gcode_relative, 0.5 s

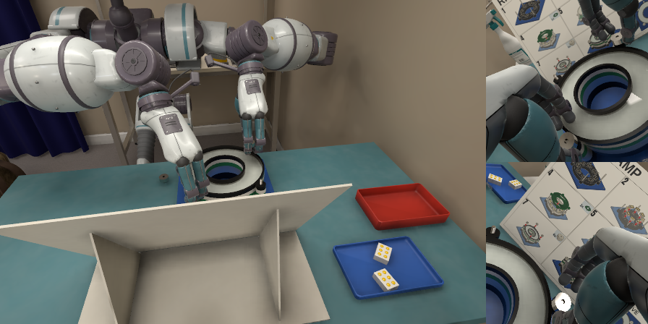R 754 243 99, 0 0 -100, 91 41 0, 38, tips 21 29 153, 34 87 154, 9 87 154. L 587 386 97, 0 0 -100, -99 -16 0, 37, tips 21 -29 153, 34 -87 155, 9 -87 154. Base. Camera 1206 333 482, -81 5 -59, 7 100 -2

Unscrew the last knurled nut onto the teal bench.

T1 G91 G1 X31.2 Y13.1 Z-0.5 A0.0 B0.0 C0.0 S34.6
T1 M100 (thumb) 0.3 4.2 -0.4
T2 G91 G1 X32.3 Y4.5 Z-0.3 A0.0 B0.0 C0.0 S34.6
T2 M100 (thumb) -0.8 -3.8 0.0
M100 (base) -0.1 -0.2 -0.1
